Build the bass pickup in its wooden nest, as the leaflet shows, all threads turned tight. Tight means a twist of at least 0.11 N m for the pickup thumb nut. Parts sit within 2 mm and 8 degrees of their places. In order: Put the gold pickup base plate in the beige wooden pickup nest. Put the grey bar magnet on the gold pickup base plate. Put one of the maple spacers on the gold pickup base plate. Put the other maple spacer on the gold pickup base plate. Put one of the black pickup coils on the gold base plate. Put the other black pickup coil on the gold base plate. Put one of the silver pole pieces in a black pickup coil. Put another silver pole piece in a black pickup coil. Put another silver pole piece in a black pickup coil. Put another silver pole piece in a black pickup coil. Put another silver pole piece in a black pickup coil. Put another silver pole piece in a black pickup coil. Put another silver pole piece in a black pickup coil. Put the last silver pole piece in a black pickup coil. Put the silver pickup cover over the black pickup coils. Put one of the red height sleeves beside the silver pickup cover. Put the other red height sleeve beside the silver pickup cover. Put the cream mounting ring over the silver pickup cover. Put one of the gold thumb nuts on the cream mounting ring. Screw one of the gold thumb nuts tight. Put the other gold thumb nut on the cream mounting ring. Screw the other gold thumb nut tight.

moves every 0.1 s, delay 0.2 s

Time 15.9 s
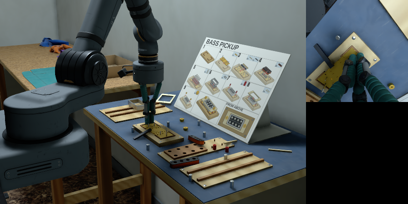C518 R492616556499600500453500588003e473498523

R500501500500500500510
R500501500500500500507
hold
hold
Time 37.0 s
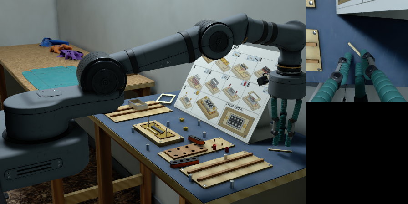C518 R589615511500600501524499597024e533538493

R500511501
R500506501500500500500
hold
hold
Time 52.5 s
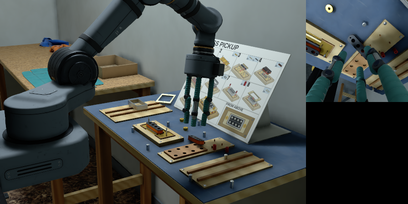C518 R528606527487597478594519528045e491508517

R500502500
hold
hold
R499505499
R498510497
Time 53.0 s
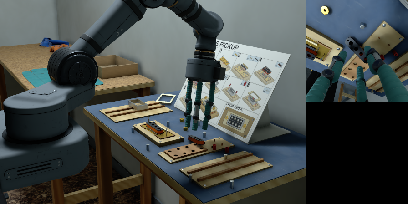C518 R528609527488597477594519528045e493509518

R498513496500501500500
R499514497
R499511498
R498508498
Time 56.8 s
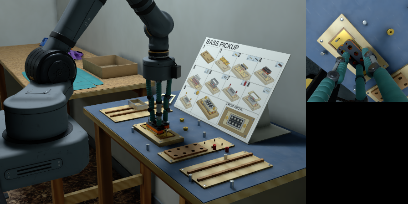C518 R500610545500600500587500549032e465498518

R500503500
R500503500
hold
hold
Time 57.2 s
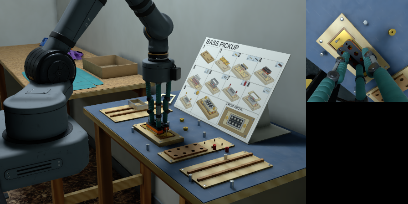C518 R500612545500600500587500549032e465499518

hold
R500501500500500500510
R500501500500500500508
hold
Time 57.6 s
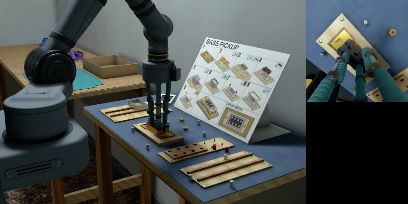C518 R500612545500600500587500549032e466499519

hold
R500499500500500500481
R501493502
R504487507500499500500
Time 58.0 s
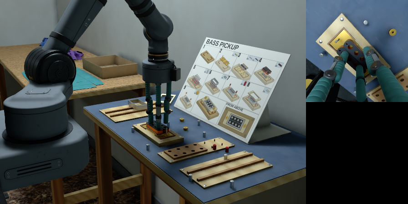C518 R500612545500600500587500549040e466499519

R510490520500497500500
R516496532500496500500
R517501535500495501500
R515502530500496501500
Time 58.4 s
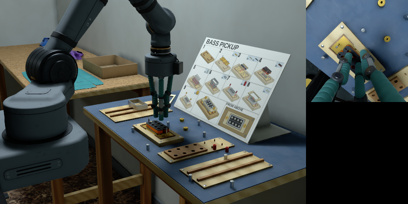C518 R502608549500600500586500551022e466499520

R509505518501497500500
R504508508
R501506502
hold
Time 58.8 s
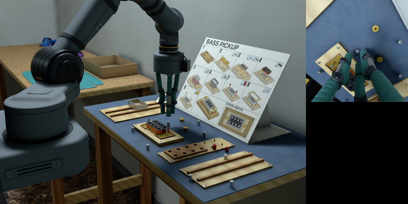C518 R508610561499600499583501556022e472505527

hold
hold
R500505500
R500511500500500499500
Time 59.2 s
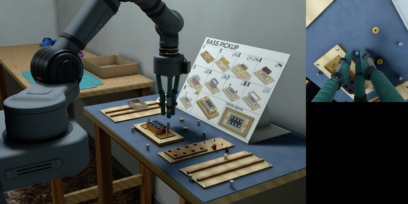C518 R509611562499600500583500556022e473506527

R500513500
R500511500
R500509500
R500508500
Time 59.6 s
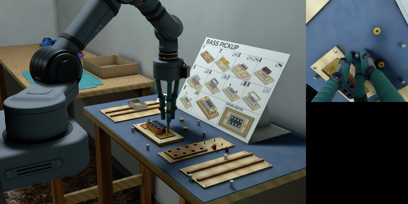C518 R509615562500600500583500556022e473507528

hold
R500501500
hold
R500500500500500500478
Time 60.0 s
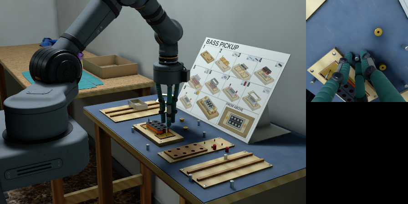C518 R509618562500600500583500556022e474509529

hold
hold
hold
hold
hold
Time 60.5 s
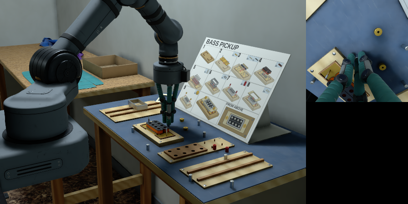C518 R509618562500600500583500556009e474509529

hold
hold
R500496500
R500488500
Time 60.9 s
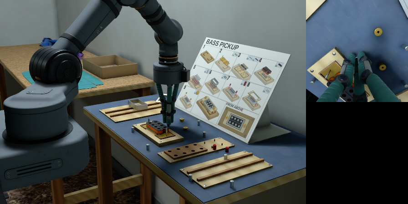C518 R509618562500600500583500556008e474509529

R498477498
R496467496
R489468489
R479480479
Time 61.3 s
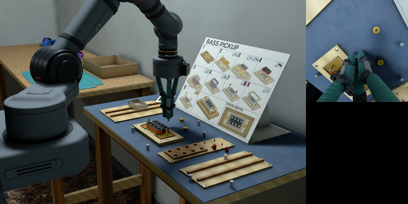C518 R508611561500600501583499556008e473506528

R476495477
R481506482
R489512490
R496513496
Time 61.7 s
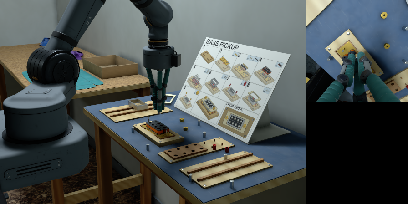C518 R500604553501600501583499556008e464498520

R499509499
R500504500
hold
hold
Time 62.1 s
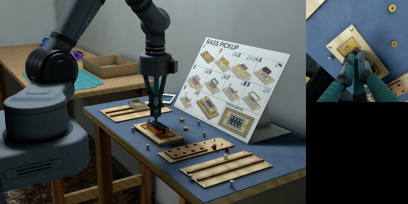C518 R498609552500600500583500556008e463498521

R500501500
R500502501
R500504501
R500505501
R500505500
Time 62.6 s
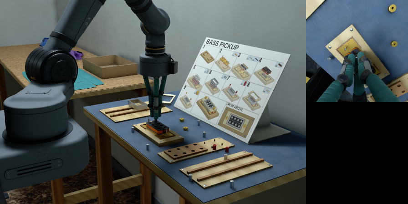C518 R498609552500600500583500556008e464498521

R500504500
R500504500
R500505500
hold
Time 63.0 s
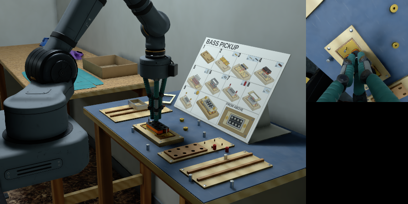C518 R498611552500600500583500556008e464499522

R500501500
hold
hold
R500500500499500501510
R500500500499500501508
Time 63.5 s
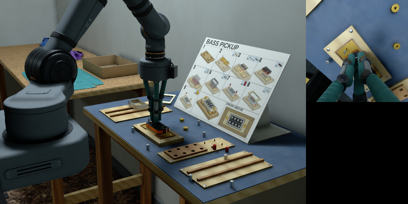C518 R498612552500600500583500556008e465500522

R500500500500500500500
hold
R499495500
R500488500
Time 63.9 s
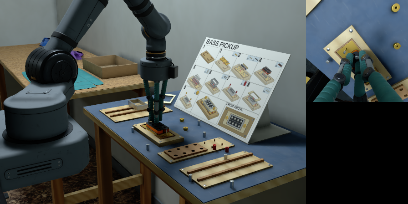C518 R498613552499600500583501556016e465500522

R493484499500496500505
R480487497500490500500
R469493496500485500500
R466497496499483500500
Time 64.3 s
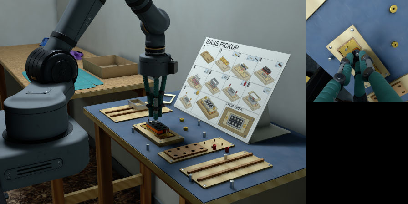C518 R497608552499600500582500558017e463498521

R469501496499484501500
R475506497500487501500
R484510498500492500500
R493512499
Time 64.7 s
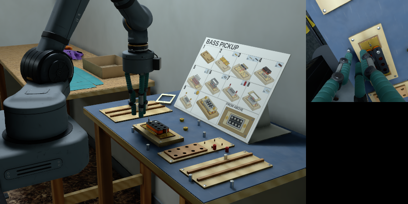C518 R485606550500600500568500574021e453494518

R498510500
R500505500500500501500
hold
hold
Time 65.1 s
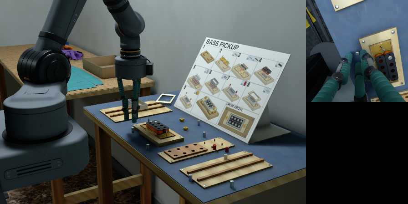C518 R479611550500600499560501580021e452494520

R501507500
R501514499
R501515499
R500511500
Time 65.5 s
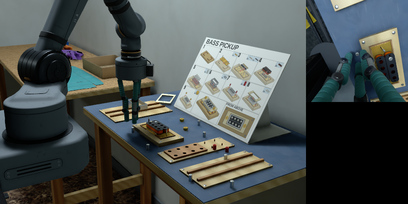C518 R479612550499600500560501580021e453495520

R499506500
R500502500
hold
R500500500500500499479
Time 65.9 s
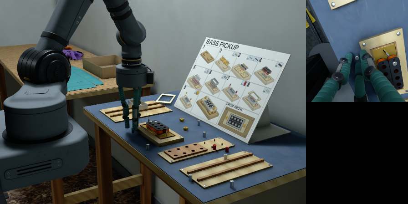C518 R479617549499600500560501580021e455497523

hold
R500500500500500500500
hold
R500500500
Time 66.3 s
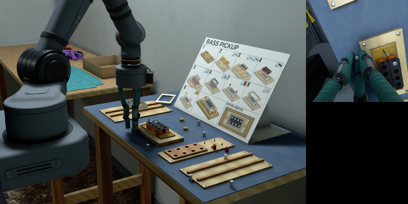C518 R479617549500600500560500580014e455497523

hold
hold
hold
R500499500
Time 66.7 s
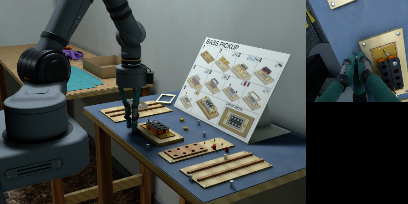C518 R479617549500600500560501580008e455497523

R500492500
R501483500
R504472500
R509465500
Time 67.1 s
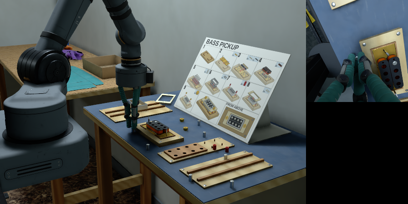C518 R479616549500600500560500580008e454496522

R522473499
R533488499
R531502500
R522510500
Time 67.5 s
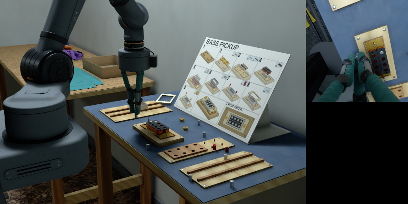C518 R483603549500600500560500580008e452492516

R510512500
R502511500
hold
R500502500
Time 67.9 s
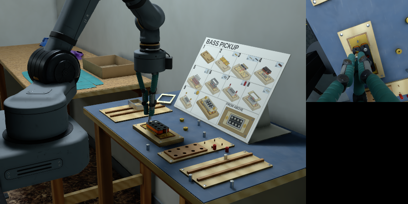C518 R493606549499600500560501580008e461495518

R500500500
hold
hold
R500502500
R500504500501500500500e498503501
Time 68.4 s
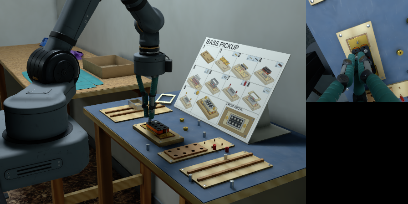C518 R493608549500600500560501580008e461495519

R500505500
R500506500
R500506500
R500506500
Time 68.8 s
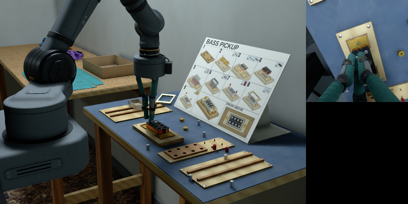C518 R493610549499600501560500580008e461496519

R500505500
R500504500
R500503500
hold
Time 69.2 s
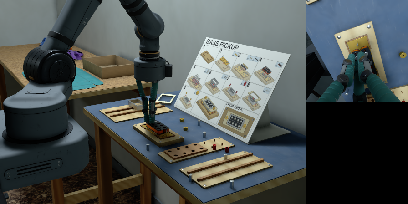C518 R493612549500600500560500580008e462497520

hold
hold
R500500500500500500510
R500500500500500500508
hold
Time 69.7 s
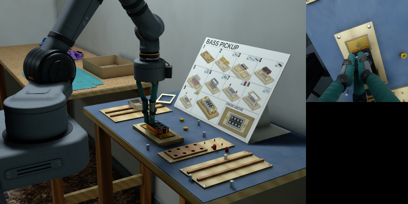C518 R493613549500600501560500580008e462498520

hold
R500497500
R500490500
R500485493500503500505
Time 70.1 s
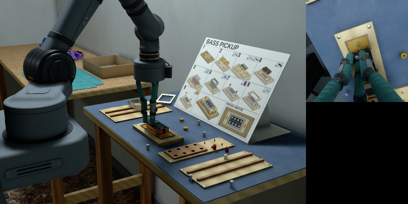C518 R493612549500600501560500580016e462498520

R499486481500508500500
R499490471500512500500
R499495465499515500500
R499499463499516501500
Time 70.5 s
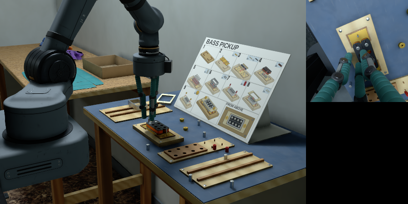C518 R493607544500600501566499575021e459495516

R498501462499516501500
R498500462499516500500
R499500464499516500500
R499503469499514500500
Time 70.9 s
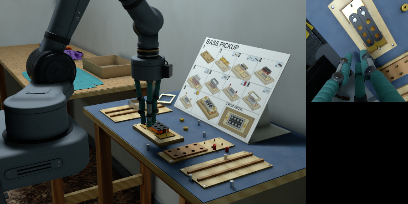C518 R492606528499600501582500557021e457491508

R499508477499510500500
R500511487499506500500
R500511494
R500508499
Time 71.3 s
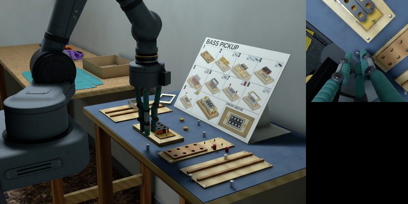C518 R492608515500600501591500541021e456489502

hold
R500501500500500500500
R500500500
hold
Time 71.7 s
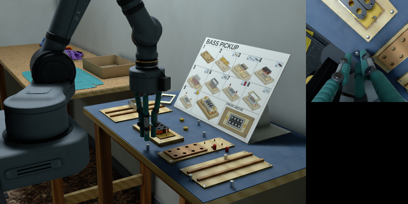C518 R492611515500600500592500540021e459490502

R500503500
R500507500
R500511500
R500512500
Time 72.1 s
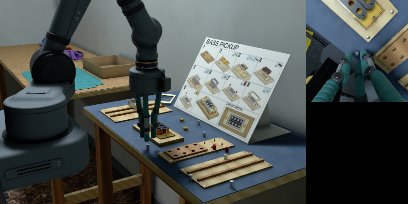C518 R492612515500600500592500540021e459490502

R500511500
R500509500
R500506500
hold
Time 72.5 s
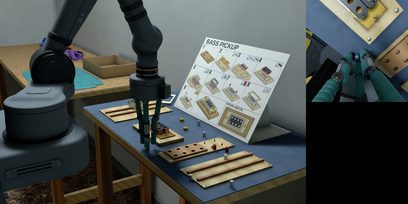C518 R492617515500600500592500540021e463492504

hold
R500499500500500500479
hold
hold
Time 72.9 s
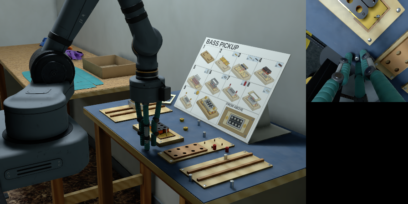C518 R492618515500600500592500540021e464493504

hold
hold
hold
hold
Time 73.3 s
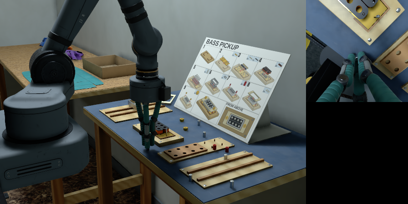C518 R492618515500600500592500540008e464493504

hold
R500499500
R500493500
R500484501
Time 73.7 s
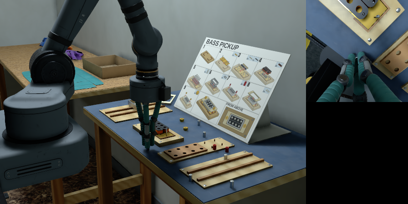C518 R492618515500600500592500540008e464493504

R500473503
R502467507
R508474521
R514485535
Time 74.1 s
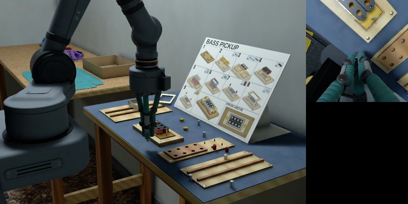C518 R492609516500600500592500540008e459490502

R516495541
R515500538
R510506527
R506511517
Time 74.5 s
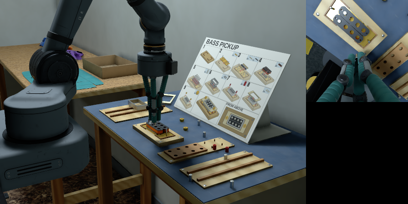C518 R498603530499600499592501540008e459491507

R503512509
R502511503
hold
R500502499
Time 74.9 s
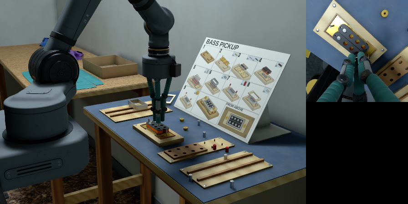C518 R500608537499600500592501540008e464494512

hold
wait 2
R499501500
R499503501
R500505501
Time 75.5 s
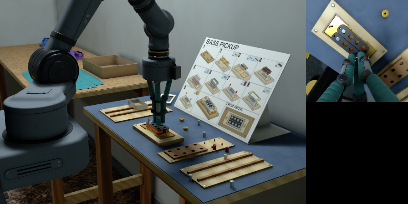C518 R500609537500600500592500540008e464495513

R500505500
R500505500
R500505500
R500505500
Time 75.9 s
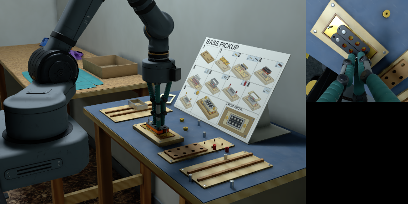C518 R500610537499600500592500540008e465495514

R500504500
R500502500
hold
hold
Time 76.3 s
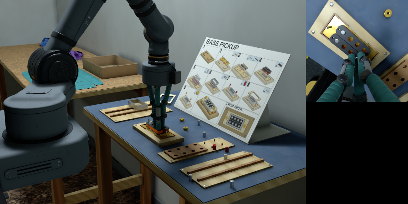C518 R500613537499600500592500540008e466496514

R500500500500500500510
R500500500500500500508
hold
hold
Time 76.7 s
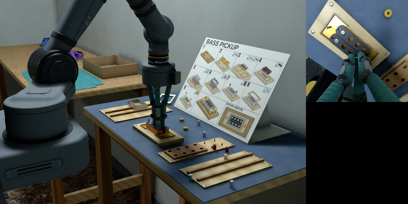C518 R500613537500600500592500540010e466496514

R501496500
R501488500
R510484500500499500505
R526487501500498500500
